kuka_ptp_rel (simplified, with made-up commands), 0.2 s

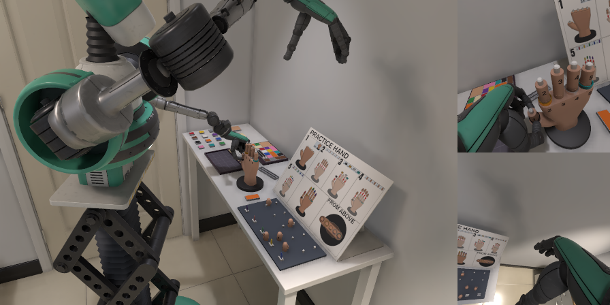R joints 123 16 -83 79 -96 95 -118, 491 13 630, 0 0 -100, 100 0 0, 96, tips 15 -12 123, 21 106 124, 4 106 125, -13 107 122, -28 104 102. L joints -41 48 23 99 63 -29 21, 344 491 88, 19 -32 -93, -88 -48 -1, 10, tips 18 -30 110, 17 -66 114, 6 -45 64, -10 -43 56, -22 -42 51. Torso joints 376. Base. Camera 336 -772 792, -4 88 -47, 100 5 1

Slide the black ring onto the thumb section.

R: PTP_REL {A1 -0.04, A2 -0.06, A3 -0.03, A4 -0.16, A5 -0.02, A6 -0.05, A7 -0.10}
L: PTP_REL {A1 0.11, A2 0.03, A3 -0.12, A4 -0.08, A5 -0.05, A6 0.00, A7 0.04}
L: GRIP(58.5)
L: SET_thumb({thumb_x -2.3, thumb_y 26.0, thumb_z 6.2})
L: SET_index({index_x -1.6, index_y -23.3, index_z 3.7})
L: SET_middle({middle_x 0.0, middle_y -0.3, middle_z 5.1})
L: SET_ring({ring_x 0.1, ring_y 1.7, ring_z 6.2})
L: SET_little({little_x 0.6, little_y 2.2, little_z 5.1})
